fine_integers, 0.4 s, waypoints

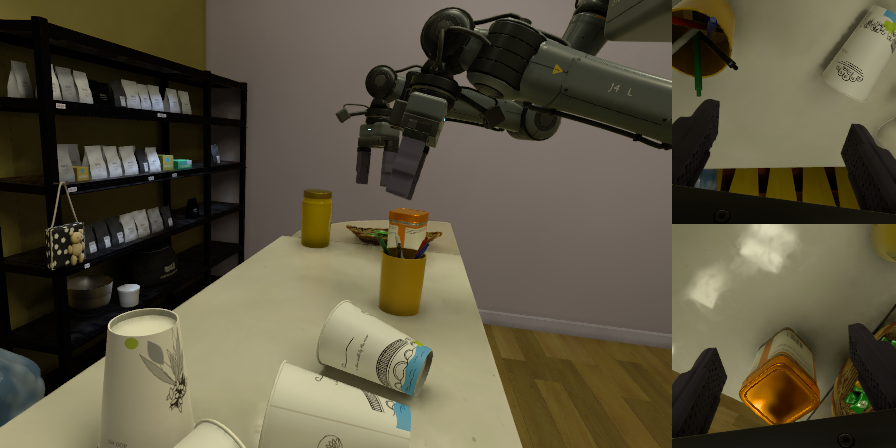R 518 -73 185, 1 10 -99, 62 -78 -7, 94. L 442 275 211, 22 15 -96, 4 99 16, 94. Base. Camera 419 879 280, 18 -96 -21, -98 -20 6
51839,-7308,18500,-28847,-9933,-685,9400,44184,27450,21094,858,29106,2281,9400,0,0,0

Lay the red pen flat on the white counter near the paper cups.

51822,-7291,18492,-28846,-9933,-689,9400,41180,23125,22148,11032,26888,3387,9400,-24,0,1
